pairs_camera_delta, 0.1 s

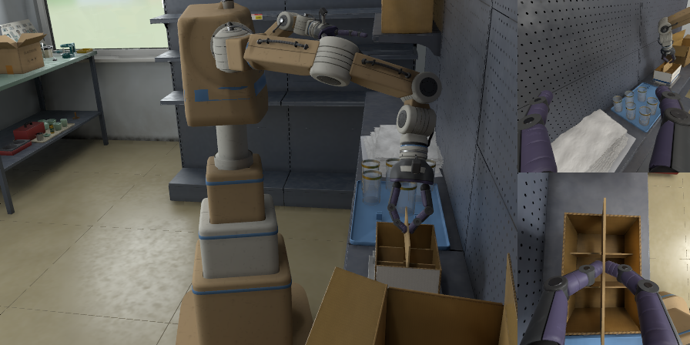R 324 119 1164, -11 99 -10, -97 -8 22, 0, tips 0 -7 145, 0 6 146. L 306 -453 1835, 59 40 -70, -81 36 -47, 126, tips 0 75 146, 0 -74 147. Base. Camera 723, -5 -92 -38

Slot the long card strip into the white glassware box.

R: position x=+0 y=+3 z=+1 grip=+1 thumb thumb_x=+0 thumb_y=+20 thumb_z=-12 index index_x=+0 index_y=-31 index_z=-20 | L: position x=+0 y=+0 z=+0 | base forward=+0 left=+0 turn_left=+0.0
